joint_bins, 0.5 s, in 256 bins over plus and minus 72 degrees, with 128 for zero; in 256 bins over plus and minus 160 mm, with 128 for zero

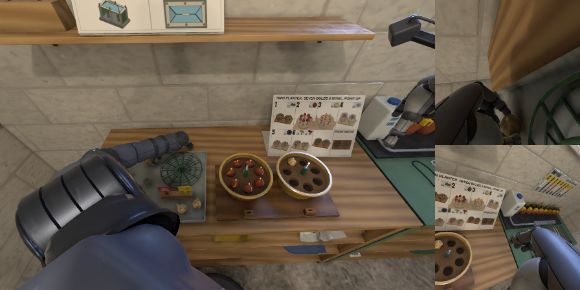R joints 98 20 -70 97 -116 102 -111, 553 -27 462, 0 0 -100, 100 0 0, 96, tips 15 -12 123, 21 106 124, 4 106 125, -13 107 122, -28 104 102. L joints 3 56 -20 75 14 -103 68, 263 645 26, -72 10 -68, -14 -99 0, 17, tips 15 -24 125, 15 -70 125, 7 -43 74, -10 -40 66, -22 -39 60. Torso joints 847. Base. Head 43 47. Camera 108 55 698, 49 46 -74, 68 -73 0

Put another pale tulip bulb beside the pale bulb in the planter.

128 128 128 128 128 128 128 255 128 128 128 128 128 128 128 128 128 128 128 128 128 128 128 121 135 136 145 134 120 130 3 128 121 126 129 136 127 128 128 125 128 128 124 129 127 124 128 128 128 128 128 128
